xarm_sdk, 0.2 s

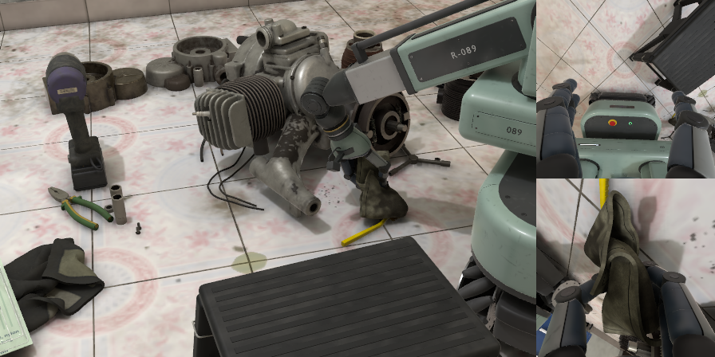R -22 -509 60, -27 43 -86, -10 -90 -42, 13, tips 0 -20 143, 12 11 146, -12 9 145. L 529 -7 525, 0 0 -100, 0 -100 0, 126, tips 0 75 145, 12 -74 147, -12 -74 147. Camera 1155 -11 895, -70 -46 -54, -53 85 -3
right.set_servo_cartesian([-22.1, -508.7, 59.6, -154.3, 16.7, 1.8])
right.set_gripper_position(88)
right.move_thumb(0.0, -19.7, 143.5)
right.move_index(11.5, 11.3, 145.9)
right.move_middle(-11.5, 9.4, 144.7)
left.set_servo_cartesian([529.1, -6.9, 525.3, -180.0, -0.2, 0.0])
left.set_gripper_position(850)
left.move_thumb(0.0, 75.2, 145.4)
left.move_index(11.5, -74.1, 146.5)
left.move_middle(-11.5, -74.1, 146.5)

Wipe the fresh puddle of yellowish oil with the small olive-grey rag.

right.set_servo_cartesian([-21.7, -511.4, 59.8, -154.5, 16.3, 2.2])
right.set_gripper_position(3)
right.move_thumb(0.0, 4.3, 132.3)
right.move_index(11.5, -8.6, 136.6)
right.move_middle(-11.5, -6.1, 137.2)
left.set_servo_cartesian([529.3, -7.0, 525.2, -180.0, -0.2, 0.0])
